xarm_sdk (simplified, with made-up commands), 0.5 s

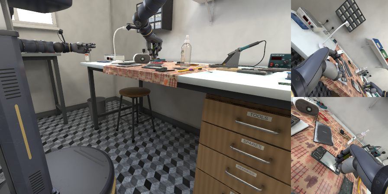R 512 -247 835, 17 -1 -98, 98 -14 17, 3, tips 16 37 124, 24 55 126, 6 55 125, -10 43 57, -22 41 51. L 471 229 904, 29 -96 0, -96 -29 0, 35, tips 15 -22 124, 24 -72 125, 6 -72 125, -10 -40 66, -22 -39 59. Base. Camera -283 -670 856, 82 49 -29, 52 -86 0
right.set_servo_cartesian([512.3, -246.5, 834.8, 170.0, -0.7, 82.1])
right.set_gripper_position(29)
right.move_thumb(15.6, 37.0, 123.9)
right.move_index(24.3, 55.3, 125.9)
right.move_middle(6.4, 55.1, 125.0)
right.move_ring(-9.9, 43.2, 56.6)
right.move_little(-22.0, 41.4, 51.3)
left.set_servo_cartesian([471.2, 229.2, 904.2, -98.1, -89.9, -154.9])
left.set_gripper_position(309)
left.move_thumb(15.4, -22.1, 124.1)
left.move_index(23.6, -72.0, 125.2)
left.move_middle(6.0, -71.9, 125.3)
left.move_ring(-9.7, -39.9, 65.7)
left.move_little(-21.6, -38.5, 59.3)
base.move(0.0, 0.0, 0.0)

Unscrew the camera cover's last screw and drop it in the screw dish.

right.set_servo_cartesian([484.5, -287.9, 835.1, 170.0, -0.8, 61.7])
right.set_gripper_position(0)
right.move_thumb(16.6, 40.7, 123.0)
right.move_index(23.1, 50.3, 124.1)
right.move_middle(6.4, 53.2, 124.1)
right.move_ring(-9.8, 42.3, 57.5)
right.move_little(-21.5, 41.5, 51.7)
left.set_servo_cartesian([471.3, 229.2, 904.1, -99.6, -89.9, -153.4])
left.set_gripper_position(306)
left.move_thumb(15.6, -22.1, 124.4)
left.move_index(23.6, -71.5, 125.2)
left.move_middle(6.0, -72.0, 125.3)
left.move_ring(-9.8, -39.9, 65.7)
left.move_little(-21.4, -39.0, 58.7)
